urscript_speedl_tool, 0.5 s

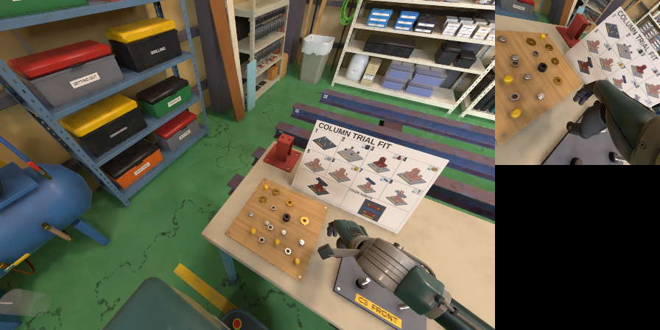R 265 594 209, 2 100 1, 12 -1 99, 45, tips 15 17 124, 24 76 125, 7 77 125, -10 40 66, -21 39 60. Base. Head 32 48. Camera 1559, 0 75 67, 100 0 0

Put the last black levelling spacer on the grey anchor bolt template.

speedl(in_tool([0.183, 0.157, 0.025, 0.02, 0.04, -0.18]), a=5)
rq_move(137)
set_thumb([0.000, 0.000, 0.000])
set_index([0.000, 0.000, 0.000])
set_middle([0.000, 0.000, 0.000])
set_ring([0.000, 0.000, 0.000])
set_little([0.000, 0.000, 0.000])
set_base([0.000, 0.000, 0.000])
set_head([0.00, 0.00])
